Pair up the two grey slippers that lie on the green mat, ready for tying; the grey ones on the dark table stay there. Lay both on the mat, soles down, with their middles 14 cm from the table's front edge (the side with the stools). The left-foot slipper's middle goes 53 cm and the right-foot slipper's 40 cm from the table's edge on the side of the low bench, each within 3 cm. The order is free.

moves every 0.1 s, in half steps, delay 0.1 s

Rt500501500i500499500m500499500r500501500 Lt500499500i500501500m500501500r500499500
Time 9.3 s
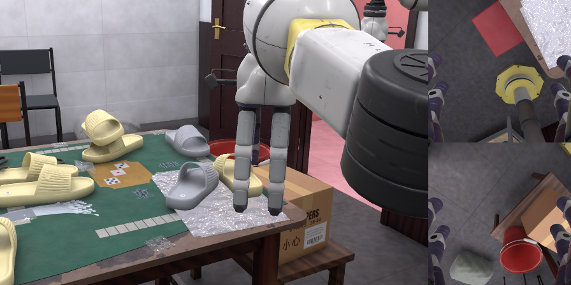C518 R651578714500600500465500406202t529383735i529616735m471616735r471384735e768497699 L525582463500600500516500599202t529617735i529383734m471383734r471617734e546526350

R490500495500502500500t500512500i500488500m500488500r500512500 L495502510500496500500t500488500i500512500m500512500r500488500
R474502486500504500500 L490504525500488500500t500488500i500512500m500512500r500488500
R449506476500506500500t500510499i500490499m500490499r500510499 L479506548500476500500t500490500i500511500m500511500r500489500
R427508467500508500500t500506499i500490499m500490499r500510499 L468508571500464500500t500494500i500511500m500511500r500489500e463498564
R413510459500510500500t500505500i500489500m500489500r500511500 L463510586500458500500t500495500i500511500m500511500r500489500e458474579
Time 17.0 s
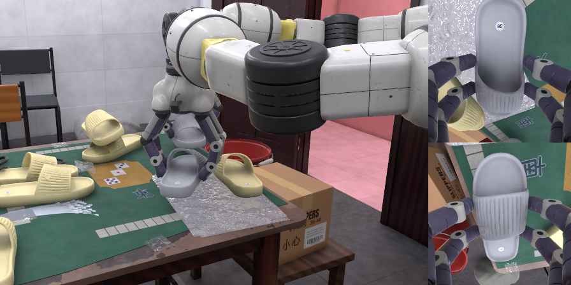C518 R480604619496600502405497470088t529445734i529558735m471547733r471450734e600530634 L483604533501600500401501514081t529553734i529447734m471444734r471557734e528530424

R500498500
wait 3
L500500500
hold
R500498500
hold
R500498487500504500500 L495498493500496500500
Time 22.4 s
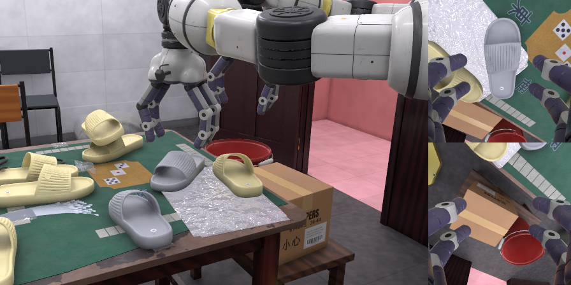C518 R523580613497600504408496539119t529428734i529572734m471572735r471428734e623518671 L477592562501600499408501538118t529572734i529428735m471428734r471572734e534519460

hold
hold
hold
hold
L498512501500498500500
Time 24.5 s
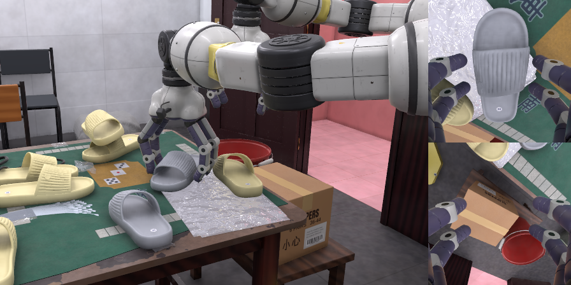C518 R523580613498600504408497539119t529428734i529572734m471572735r471428734e623518670 L477617564500600500407500536111t529567734i529431735m471431734r471569734e536531462

L500502500t500488500i500512500m500512500r500488500
Lt500489500i500512500m500512500r500488500
Lt500501500i500499500m500512500r500488500
Li500499500m500499500r500488500
Lt500494499i500508499m500506499r500494499
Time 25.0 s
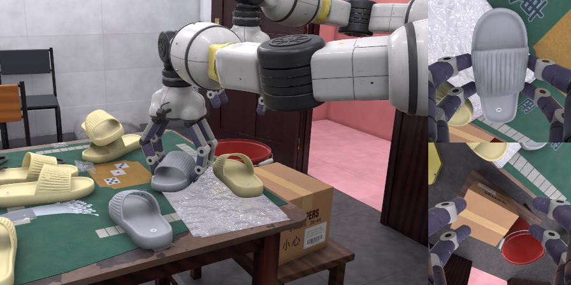C518 R523580613498600504408497539119t529428734i529572734m471572735r471428734e623518670 L477617564500600500407500536092t529558735i529440735m471445735r471554735e536532462

Lt500487498i500517497m500516497r500486497
Lt500483497i500525496m500524495r500480495
Li500523496r500479495
L500498500m500521496
L500490500
L499478498
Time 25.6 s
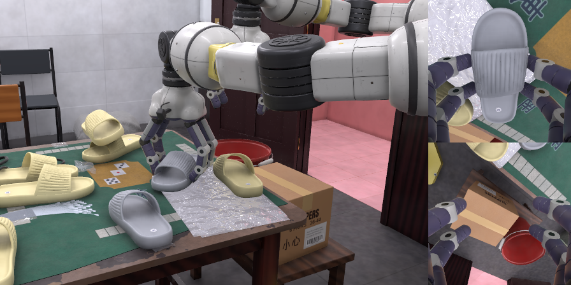C518 R523580613498600504408497539119t529428734i529572734m471572735r471428734e623518670 L477616564500600500407500536088t529555734i529442734m471446734r471552734e536531461

L495464493500504500500
L491456486500512500500
L487458475500518500500
L484466467500522500500
L486478473499520498500
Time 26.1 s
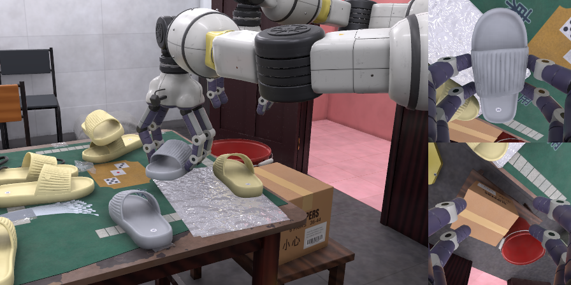C518 R523580613498600504408497539119t529428734i529572734m471572735r471428734e623518671 L474606559499600500412499548088t529555734i529442734m471446734r471552734e533526456

L487484481499516498500
L495492491
L499498496
hold
hold
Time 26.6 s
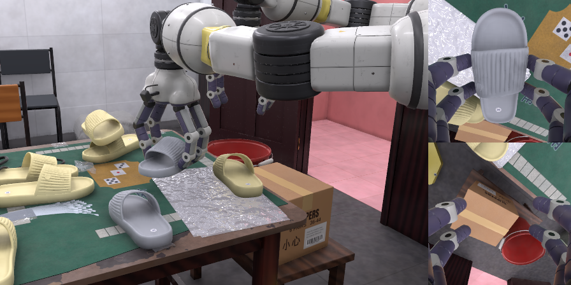C518 R523580613498600504408497539119t529428734i529572734m471572735r471428734e623518670 L473604556500600500416500554088t529555734i529442734m471446734r471552734e533525454

L490490484500512500500
L481480464500526500500
L469472443500540500500
L462470429500552500500
L458468424499556498500
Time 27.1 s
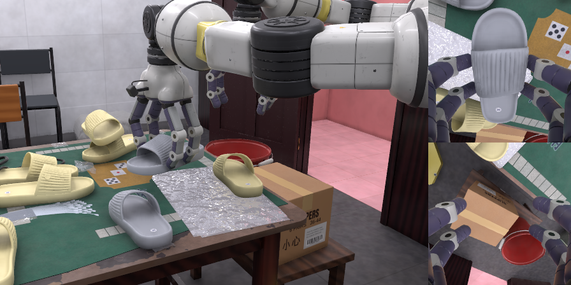C518 R523580613498600504408497539119t529428734i529572734m471572735r471428734e623518671 L466599545499600500435500576088t529555734i529442734m471446734r471552734e530522446

L458470424499556498500
L458472424499556498500
L460476425499554498500
L460476423500556500500
L460478425500554500500
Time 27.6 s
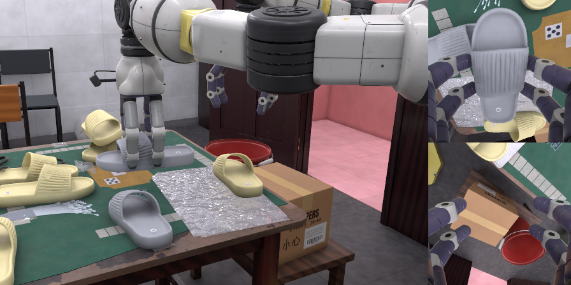C518 R523580613498600504408496539119t529428734i529572734m471572735r471428734e623518671 L456592527500600500480500598088t529555734i529442734m471446734r471552734e528518435

L457480422498554501500
L458482424498554501500
L458488426498554501500
L458492424498554501500
L458500426498556501500
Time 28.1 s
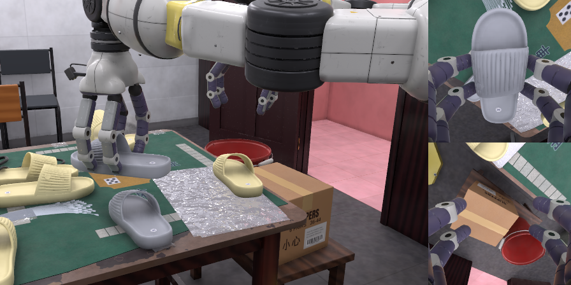C518 R523580613498600504408497539119t529428734i529572734m471572735r471428734e623518671 L443588504500600500539500592088t529555734i529442734m471446734r471552734e527515421

L458508424498556501500
L460522425500554500500
L458536426499554503500
L464558436499546503500
L472574451499536503500
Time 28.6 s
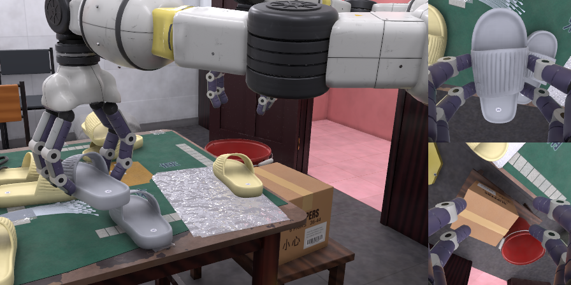C518 R523580613498600504408496539119t529428734i529572734m471572735r471428734e623518671 L432596484501600501580499560088t529555734i529442734m471446734r471552734e527517414

L482576468499522503500
L490570484499510503500
L497560492497504503500
L500550500
L501536502499500503500
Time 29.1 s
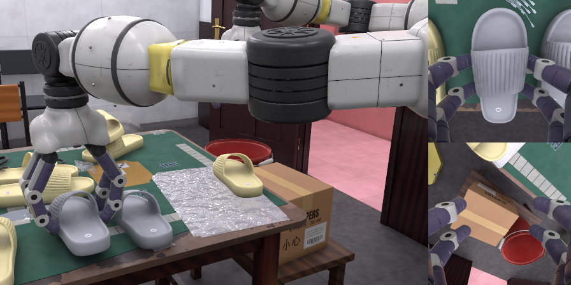C518 R523580613498600504408497539119t529428734i529572734m471572735r471428734e623518670 L429614479501600500587499549088t529555734i529442734m471446734r471552734e527526414

L499522503
L500510500
hold
L500500500
hold
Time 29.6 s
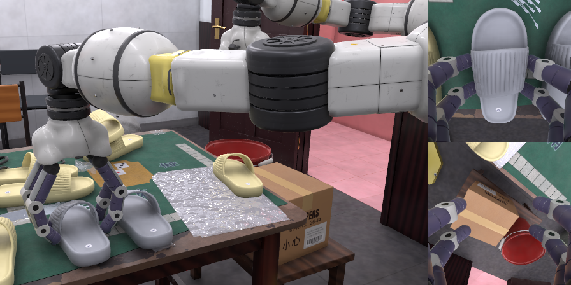C518 R523580613498600504408497539119t529428734i529572734m471572735r471428734e623518670 L429617479500600500587500549088t529555734i529442734m471446734r471552734e527527414

Lt500489498i500517497m500516497r500485497
Lt500496499i500506499m500505499r500495499
L500496500t500501500i500499500m500499500r500501500
L500486500t500503500i500497500m500497500r500503500
L500474500t500505500i500495500m500495500r500505500
L500456500t500513500i500487500m500486500r500516500
L500438500t500510500i500492500m500489500r500514500
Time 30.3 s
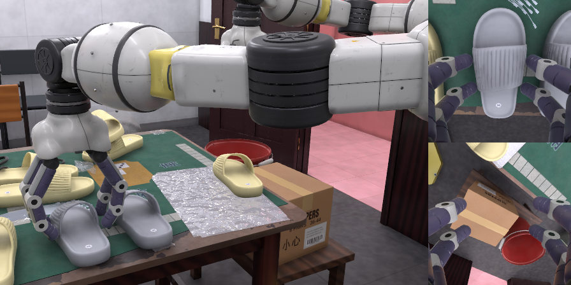C518 R523580613498600504408497539119t529428734i529572734m471572735r471428734e623518670 L429613479500600500587500549098t529561734i529437734m471441734r471557735e527526413

L500420500r500509500
L504412499i500501500
L512406498
L525410493
L543420489
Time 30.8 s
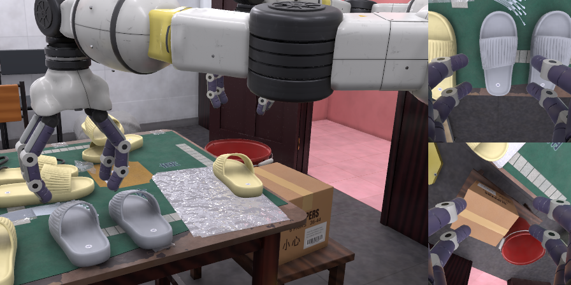C518 R523581613498600504408497539119t529428734i529572734m471572735r471428734e623518670 L431591479499600500587501549112t529569734i529431735m471432734r471568735e527516410

L558434484501502497500
L562452482
L558466484
L545478488
L529488492
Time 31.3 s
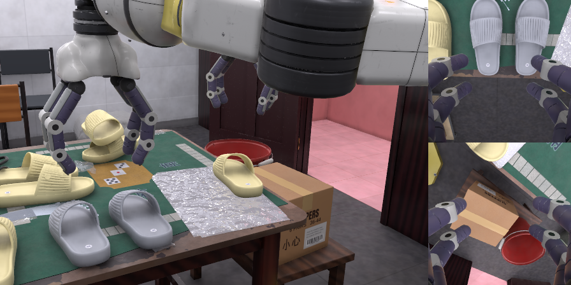C518 R523580613498600504408496539119t529428734i529572734m471572735r471428734e623518671 L447575474497600500587503549112t529569734i529431735m471432734r471568735e530510390

L514496497
L504502499
hold
hold
hold
